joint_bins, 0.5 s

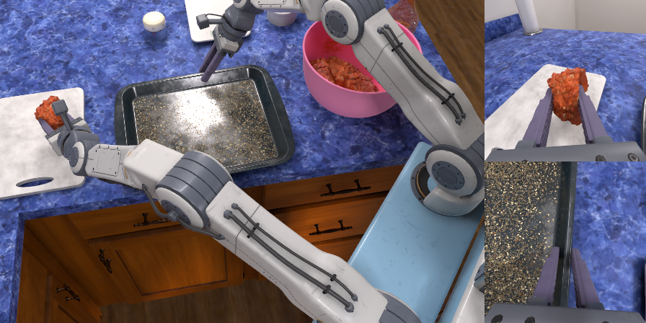R joints 13 59 62 35 50 99, 912 -224 30, 33 37 -87, 74 -68 -2, 20. L joints 0 65 61 129 19 43, 1067 129 94, 89 -24 -38, -27 -96 -1, 33. Torso joints 732. Camera 348 422 905, 31 -45 -83, -82 -57 0

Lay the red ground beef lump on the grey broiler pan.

128 128 128 128 128 128 0 109 84 210 156 151 85 100 128
